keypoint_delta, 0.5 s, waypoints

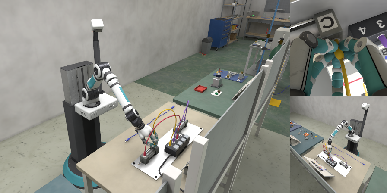R 94 927 1100, 61 78 -14, 76 -63 -16, 13, tips 0 -15 141, 13 -4 146, 10 9 145, -10 9 145, -13 -3 146. Base. Camera 1009, 2 46 89, 100 -3 0

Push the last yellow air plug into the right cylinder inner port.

R499492500490507502503499499t500495500i504499499m502504500r498504500l496499499 B500500500
